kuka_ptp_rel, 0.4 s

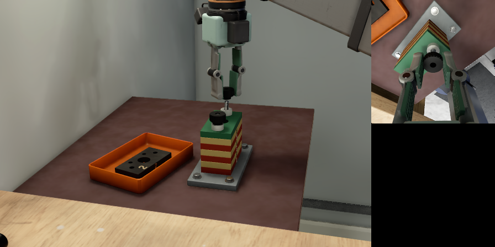R joints 35 104 164 164 0 -104 -170, 676 -441 142, 0 0 -100, -70 -71 0, 25. Torso joints 513. Base. Camera 490 371 399, 29 -89 -36, -95 -30 -3

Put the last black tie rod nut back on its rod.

PTP_REL {A1 0.00, A2 -0.33, A3 -0.5, A4 -0.5, A5 0.00, A6 0.33, A7 0.00}
GRIP(18.3)
